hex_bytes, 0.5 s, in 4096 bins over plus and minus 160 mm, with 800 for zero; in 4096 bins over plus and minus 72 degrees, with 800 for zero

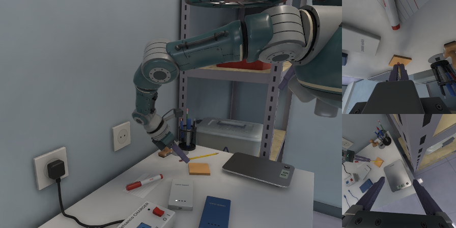R 410 141 821, -40 90 14, 84 30 46, 80. L 54 375 757, 57 77 28, -44 0 90, 6. Camera 434, 0 28 96, 100 -2 0

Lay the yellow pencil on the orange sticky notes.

8008008008008008000009127F89598047FB801B65
